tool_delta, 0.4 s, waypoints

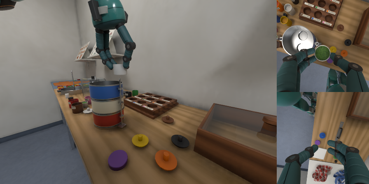R 336 -52 -179, 0 100 -1, 53 1 85, 24, tips 0 -21 145, 12 20 146, -12 20 147. L -59 -15 289, 13 96 26, 87 2 -50, 35, tips 0 26 145, 12 -28 147, -12 -23 146. Base. Head 46 14. Camera 231, 0 25 97, 100 0 0

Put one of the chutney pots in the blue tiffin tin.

R498499501500500500499t500500501i500501501m500500500 L500502500500500499486t500496499i500505499m500502499 B476555501 E495500
